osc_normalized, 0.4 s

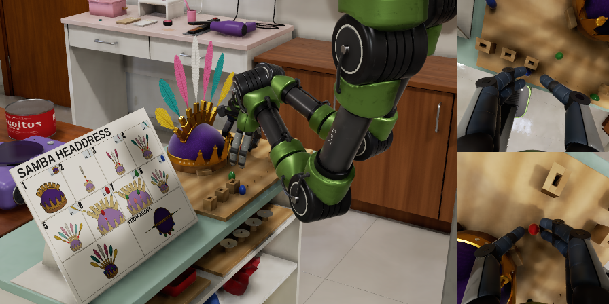R 590 -409 35, 8 -19 -98, -92 -39 0, 24, tips 0 -21 146, 12 20 147, -12 20 147. L 489 -160 105, 20 3 -98, 14 -99 0, 21, tips 0 20 145, 12 -18 147, -12 -19 147. Base. Camera -159 1366 816, 38 -84 -39, -91 -41 0

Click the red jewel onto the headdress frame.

[0.004, 0.000, -0.001, 0.000, 0.000, 0.000, 0.61, 0.000, 0.000, 0.000, 0.000, 0.000, 0.000, 0.000, 0.000, 0.000, 0.000, 0.000, 0.000, 0.000, 0.000, 0.000, 0.66, 0.000, 0.000, 0.000, 0.000, 0.000, 0.000, 0.000, 0.000, 0.000, 0.000, 0.000, 0.000]
